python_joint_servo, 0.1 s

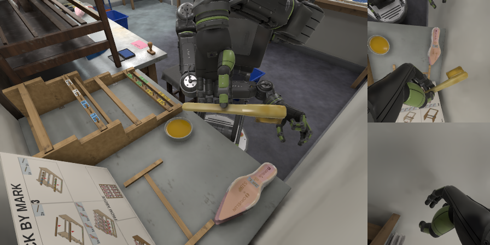R joints 56 -13 -93 89 -21 -62 5, 430 280 871, 96 6 -28, -3 99 10, 41, tips 15 19 124, 23 74 125, 6 75 125, -10 40 66, -21 39 60. L joints 111 -7 -75 43 -119 104 51, 642 33 1161, 90 25 -35, 38 -9 92, 4, tips 14 -38 123, 21 -56 127, 4 -59 125, -12 -58 121, -28 -65 110. Torso joints 335. Base. Camera 901 40 1387, -63 -21 -75, -31 95 -1
right.servo_j([0.976, -0.229, -1.626, 1.547, -0.365, -1.078, 0.092])
right.gripper.move(0.041)
right.move_thumb(0.015, 0.019, 0.124)
right.move_index(0.023, 0.074, 0.125)
right.move_middle(0.006, 0.075, 0.125)
right.move_ring(-0.010, 0.040, 0.066)
right.move_little(-0.021, 0.039, 0.060)
left.servo_j([1.931, -0.117, -1.311, 0.747, -2.071, 1.821, 0.887])
left.gripper.move(0.004)
left.move_thumb(0.014, -0.038, 0.123)
left.move_index(0.021, -0.056, 0.127)
left.move_middle(0.004, -0.059, 0.125)
left.move_ring(-0.012, -0.058, 0.121)
left.move_little(-0.028, -0.065, 0.110)
torso.move(0.335)
base.move(0.000, 0.000, 0.000)

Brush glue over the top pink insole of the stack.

right.move_thumb(0.016, 0.020, 0.124)
right.move_index(0.023, 0.075, 0.125)
left.servo_j([1.931, -0.118, -1.312, 0.746, -2.071, 1.821, 0.887])
left.gripper.move(0.000)
left.move_thumb(0.015, -0.049, 0.119)
left.move_index(0.021, -0.047, 0.124)
left.move_ring(-0.012, -0.056, 0.121)
